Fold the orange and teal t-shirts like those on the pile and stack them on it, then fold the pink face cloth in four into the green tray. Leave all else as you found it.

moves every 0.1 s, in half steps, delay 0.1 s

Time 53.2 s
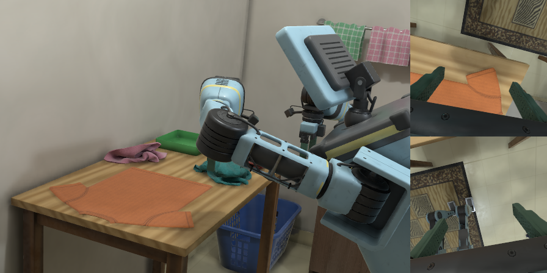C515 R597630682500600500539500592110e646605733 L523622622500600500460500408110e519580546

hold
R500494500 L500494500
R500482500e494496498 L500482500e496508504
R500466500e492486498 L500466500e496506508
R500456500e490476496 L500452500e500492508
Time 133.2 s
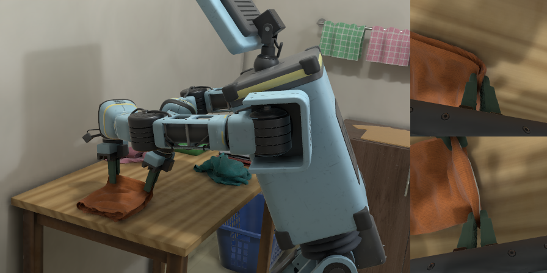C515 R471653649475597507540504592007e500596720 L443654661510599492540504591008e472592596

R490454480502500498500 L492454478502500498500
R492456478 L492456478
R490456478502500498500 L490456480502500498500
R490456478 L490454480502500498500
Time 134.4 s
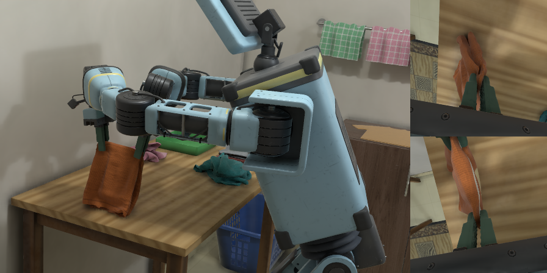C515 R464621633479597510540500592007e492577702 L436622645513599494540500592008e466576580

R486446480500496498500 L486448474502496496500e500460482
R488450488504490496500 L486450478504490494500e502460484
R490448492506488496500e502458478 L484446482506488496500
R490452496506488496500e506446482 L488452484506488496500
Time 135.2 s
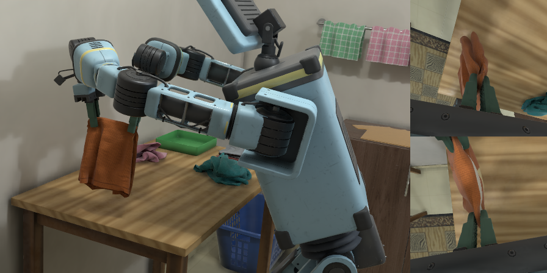C515 R459604632480597512521493597007e493562701 L432604639517598503521493598007e466565575

R490490540506472502500 L502492514506472502500
R490492540506472502500 L502492514506470502500
R490492540506472502500 L500492514506470502500
R490492540506472502500 L500492516506472502500
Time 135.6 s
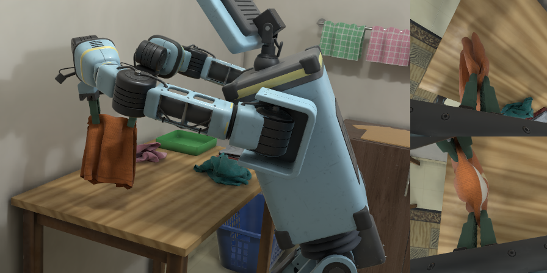C515 R457602641476597511500489599007e495561709 L432602642514598511500489599007e466565572

R490490540506472502500 L500490516504472502500
R490490538506472502500 L500490514504472502500
R490490538506472500500 L500490514506472502500
R490492538506472500500 L500492512506472502500
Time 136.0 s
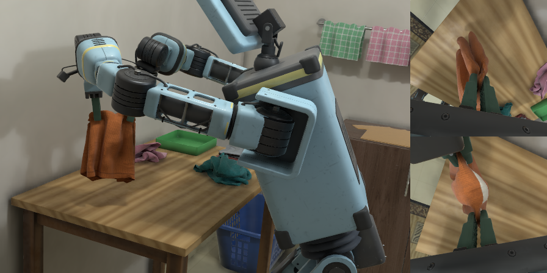C515 R454600650473596510479484597007e498561716 L432600646509598517479485597007e465564571

R490492540506472502500 L500492512506472502500
R490492540506472502500 L500490514506472502500
R490492540506472502500 L500490516506472502500
R490492538506472502500e520494534 L500492514506470502500
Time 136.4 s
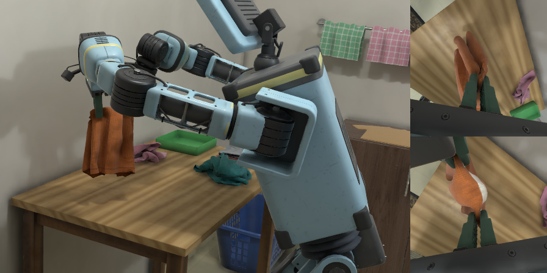C515 R452598658470595508459480589007e502562724 L432598648504597523460480589007e465563569

R490492538506472502500 L500492512504470502500
R490490538508472502500 L498490512506472502500
R490490538506472502500 L500490514506472502500
R492492540506472502500 L498492512506472502500
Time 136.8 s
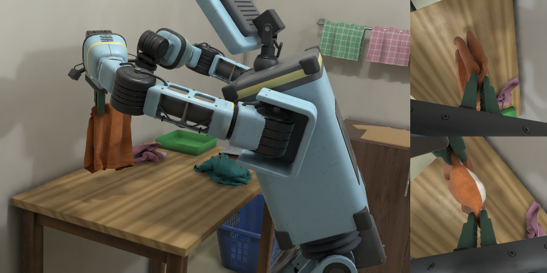C515 R450596666468594505442476578007e506562730 L432597651497596527442476578007e466562568

R492492540506474502500 L500490512506472502500
R490492540506472502500 L500490514506472502500
R490492538506472502500 L500490514504472502500
R492492538506472502500 L498492514504472502500
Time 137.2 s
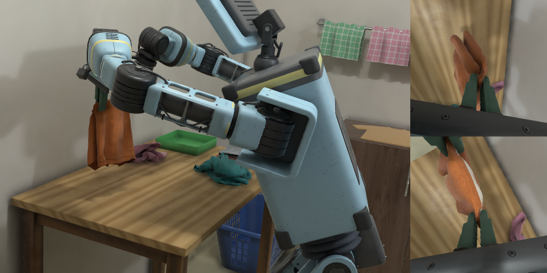C515 R448594675466594502427472563007e510563736 L432595654489595529427472563007e466561568

R492492540508472502500 L498492512506472502500
R492492536506474500500 L500492510506474502500
R494494522504484500500 L500494504504482500500
hold
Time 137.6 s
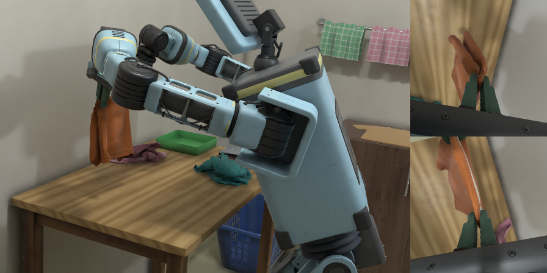C515 R446592682465594499417469546007e513564740 L432593657482594530417469547007e466559569

R500500502
hold
L498498498
hold
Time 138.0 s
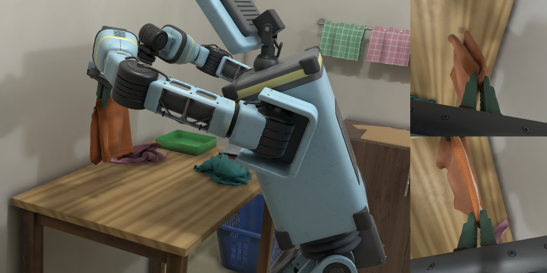C515 R446592683465594499416469545007e513564740 L432593657482594530416469545007e466559569

hold
hold
hold
hold
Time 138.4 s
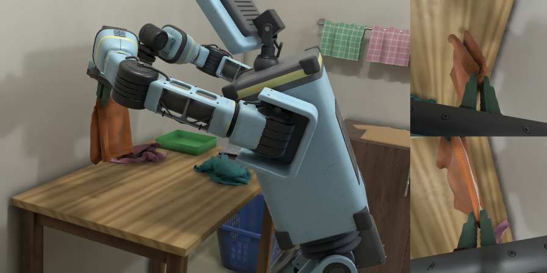C515 R446592683465594499416469545007e513564740 L432593657482594530416469545007e466559569

hold
hold
hold
hold
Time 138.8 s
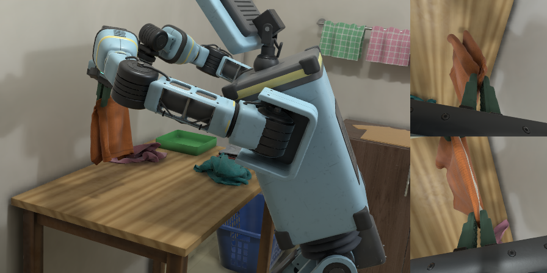C515 R446592683465594499416469545007e513564740 L432593657482594530416469545007e466559569

hold
B499498500
B497495500
B495493501
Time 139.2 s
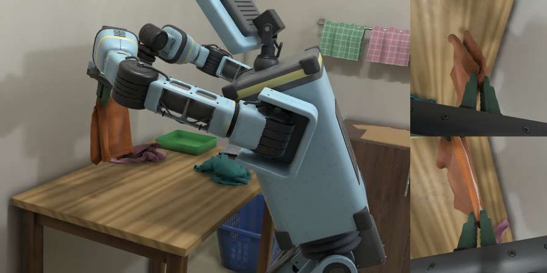C515 R446592683465594499416469545007e514564741 L432593657482594531416469545007e467559570

B494491501
B493488501
B492486501
B490484501
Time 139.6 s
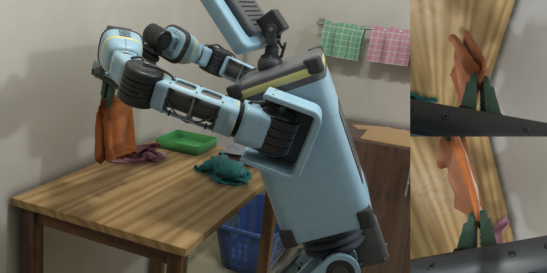C515 R449592686465594499416469545007e518564745 L436593661482594531416469545007e471559573

B489482501
B488479502
B486477502
B485476502
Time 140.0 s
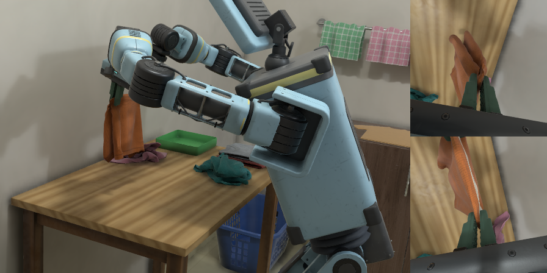C515 R456592693465594499416469545007e524564752 L442593667482594530416469545007e478559580

B484474502
B483472503
B482470503
B481469503
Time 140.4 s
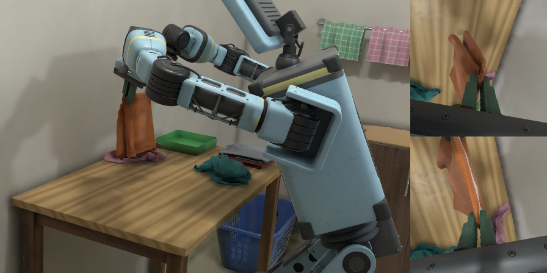C515 R465592702465594498416469544007e533564762 L451593676482594530416469544007e488559590

B480467502
B479466503
B479465503
B478464503
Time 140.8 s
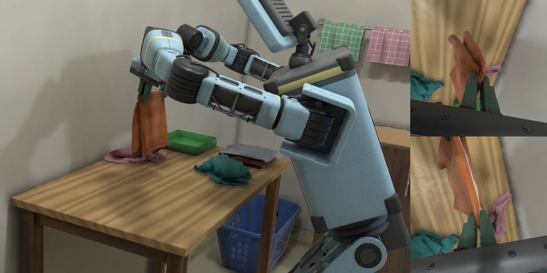C515 R476592714465594498415469543007e543564774 L462593687481594530415469543007e501559602

B477463503
B477462503
B477461503
B476460503
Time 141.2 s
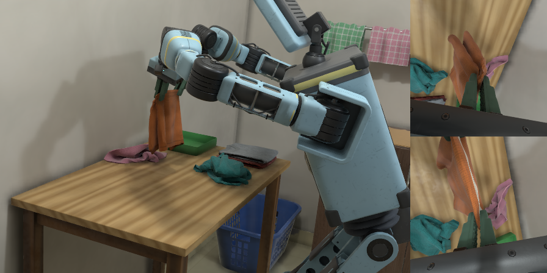C515 R488592727465594498415469542007e555564788 L475593700481594530415469542007e514559615

B475460504
B475460504
B476460503
B476460503
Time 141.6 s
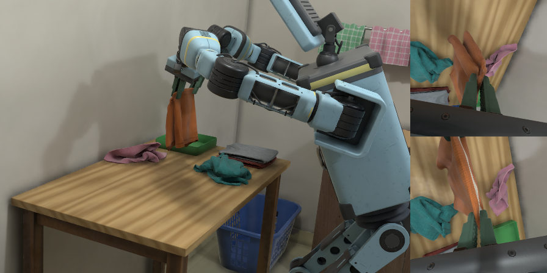C515 R501592741465594497415469542007e568564803 L488593714481594530414469542007e528559630

B476460503
B475460504
B476460504
B476460503
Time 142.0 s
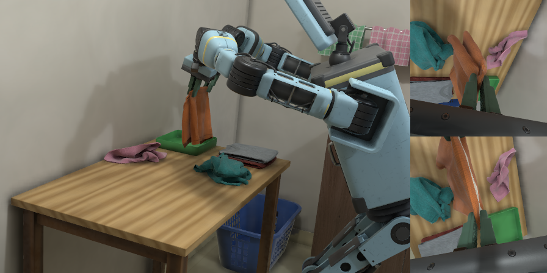C515 R514592755465594497414469541007e580564818 L501593728480594529414469541007e542559644

B477462503
B477463503
B478463503
B478464503
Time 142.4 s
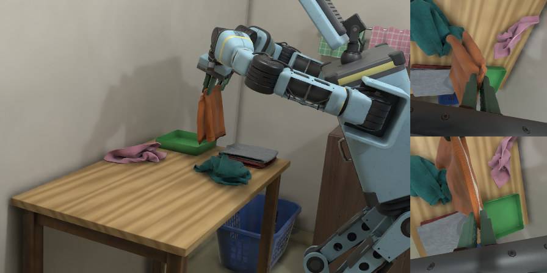C515 R526592768465594497414469540007e591564832 L513593742480594529414469540007e555559658

B479466503
B480467503
B481468503
B482470503
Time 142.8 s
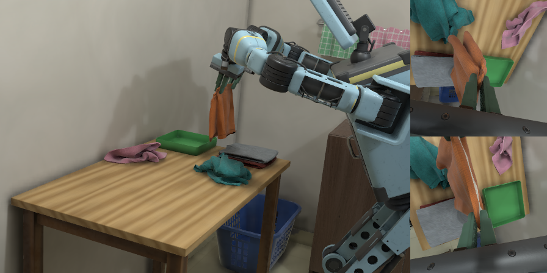C515 R536592781465594496413469539007e601564845 L524593754480594529413469539007e567559670

B482472502
B483474502
B485475502
B486477502
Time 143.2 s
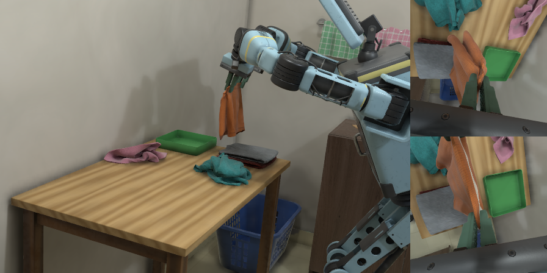C515 R545592791465594496413469538007e609564855 L533593764480594529413469538007e576559680

B487479502
B489481502
B490483501
B491486501
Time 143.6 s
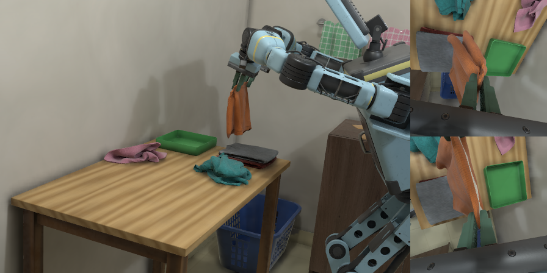C515 R551592798465594496413469538007e614564862 L540593771479594529413469538007e582559687

B493488501
B494490501
B495492501
B497495500
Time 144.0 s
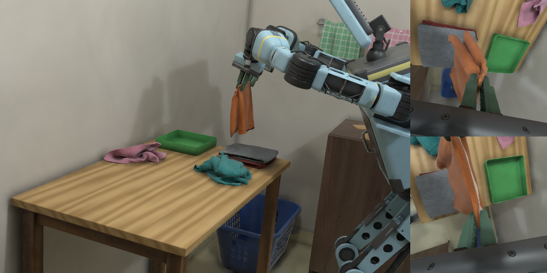C515 R555592802465594496413469538007e617564866 L543593775479594529413469538007e586559691

L498500496 B498497500
hold
hold
hold
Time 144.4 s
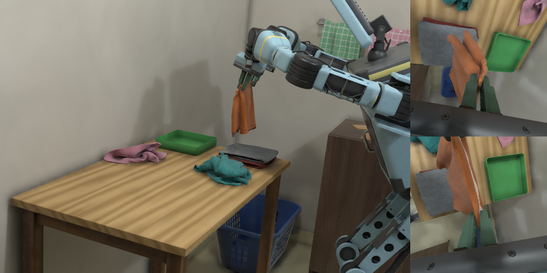C515 R556592803465594496413469538007e618564867 L544593776479594529413469538007e586559692

R500500500500500500500 L500500500
hold
L500500498500500500500
hold
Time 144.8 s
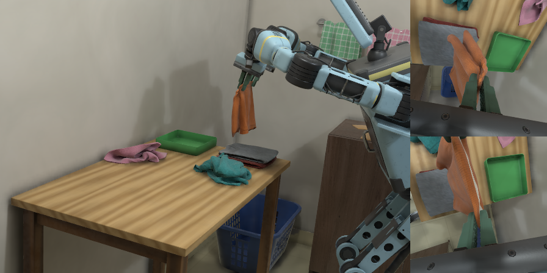C515 R556592803465594496413469538007e618564867 L544593777479594529413469538007e586559692

hold
hold
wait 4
R478508512504500508500 L474508510504500510500
R454516524508500518500 L450516520506500518500
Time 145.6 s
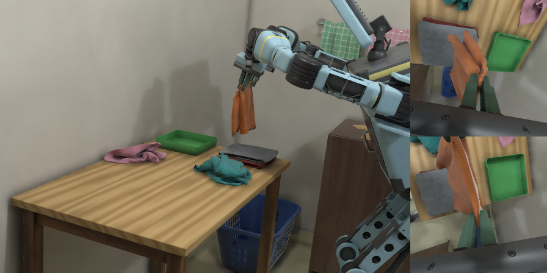C515 R554592804463593497413466537007e618564867 L542593777477593530414466537007e586560692

R444522532510500520500 L442522526508500520500
R444522532512502522500 L442522526508500522500
R444520530512502522500 L440520524508498524500
R448520528510500520500 L444518522508498522500
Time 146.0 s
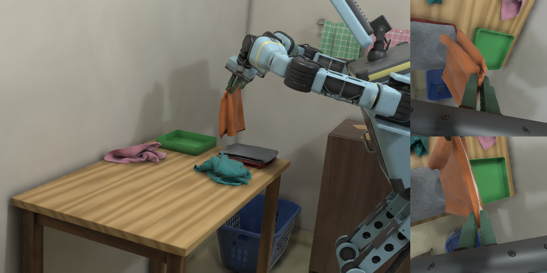C515 R542597810449586503420451535007e618568867 L530598783463586535420451535007e585564696

R464524520506500514500 L460524516506500516500
R480528514504500508500 L476526506504500510500
R488528508504500506500e502508504 L486526502502500506500
R490528506504502506500 L488528500502500504500
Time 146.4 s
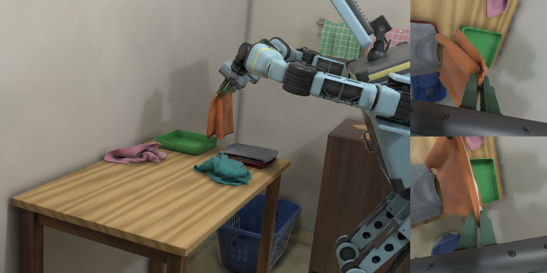C515 R536602813442582505424444533007e618571868 L524603786457582538424444533007e585568697

R490526508 L488528502502500506500
R492528508502500504500 L488528502
R496524504 L494524498
R504520502 L500520496500498502500
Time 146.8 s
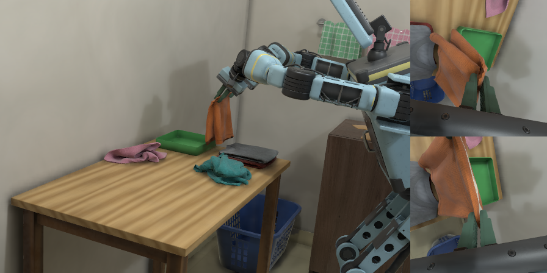C515 R534608814440580507426441532007e618573869 L523609787455580539425442533007e584571697

R506518500 L504516494
R508516498 L506516492
R520514494 L516514488500500502500
R532510490502502502500 L528510484
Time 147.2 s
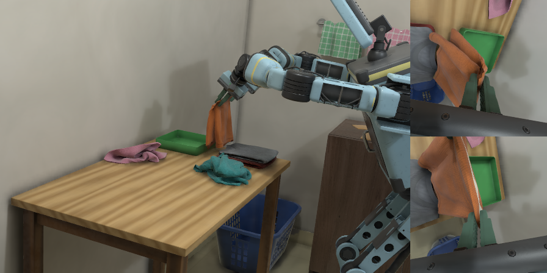C515 R537611812440580506426441532007e618575869 L525612786454580539426441532007e584572694

R538506486 L536506482502500502500
R538506484502500502500 L536504482
R532508488 L530506482500500502500
R528510490e504496504 L526508484e502492474
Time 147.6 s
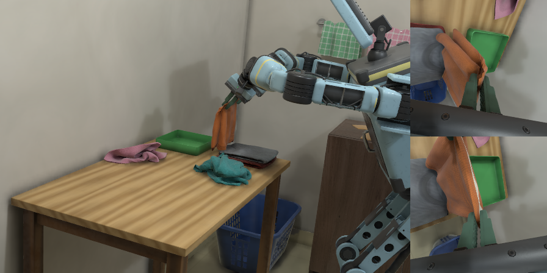C515 R544612809438578507427440531007e620576871 L532613782453579540427440532007e584572687

R526508490500502500500 L524510486500500502500
R526506490502502502500 L524508486
R526510490 L524508488500500502500
R526510490 L524508488
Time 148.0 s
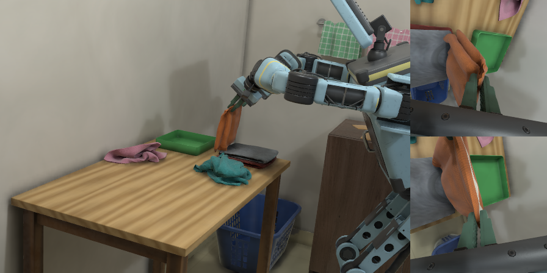C515 R549614807438578508428439531007e620576871 L538615780452578541427439532007e585572683

R528514490500500500500 L526514486500498502500
R528516490500500502500 L528518486
R528518488 L526518486500500502500
R530518488 L526518486
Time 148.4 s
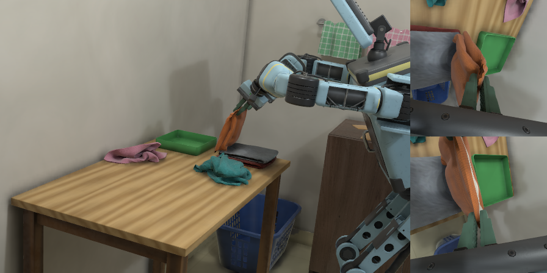C515 R555617805437577508428438531007e620577872 L543618777451577541428438531007e585573679

R530520488502500502500 L528518484500500502500
R528518488 L526516486
R518510492 L516510492
L506506496
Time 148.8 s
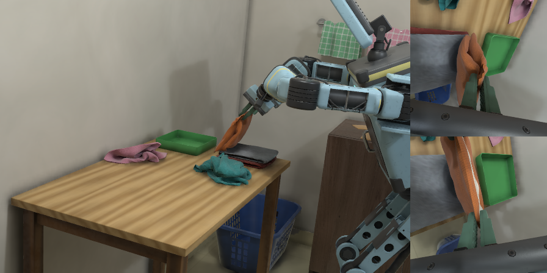C515 R560620802436576508429437531007e620579872 L548621775450577541429437531007e585575676

hold
hold
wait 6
R504504500 L500502496
R514512494 L512510490500500502500e502498490
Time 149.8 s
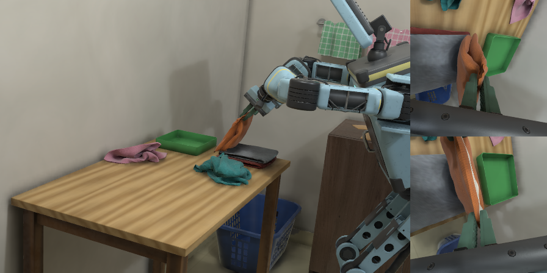C515 R561620802436576508429437531007e620579872 L549621775451577541428437531007e585575676

R526520488e496504494 L524520486e502506486
R532524484502502502500e494506492 L530524484e502526480
R532524484 L532526482500500502500e504542480
R532526484 L530526482e506550480
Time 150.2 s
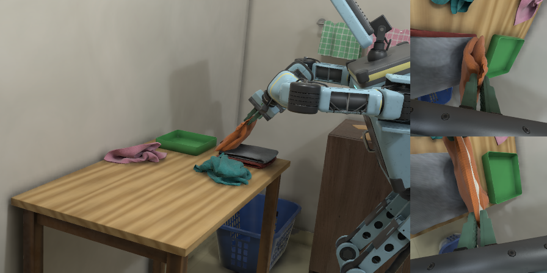C515 R566625799435576509430436531007e619581870 L555626772450576541429436531007e586580672

R532526486500500500500 L530526484500500502500e506550482
R528524488500500502500 L526524486e508550484
R524524490502500502500 L522524488502498502500e510554488
R520522492502500502500 L518522490502498504500e512554490
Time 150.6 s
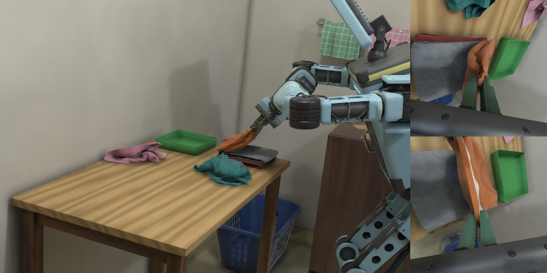C515 R572630797434575510430435531007e618584868 L561631769449575542430435530007e588591669

R520524492502500502500 L518524490e512552490
R520524492 L520522490500500502500e514550490
R522524492502500502500 L520524490500500502500e516550490
R522524490 L520524490500500504500e518552492
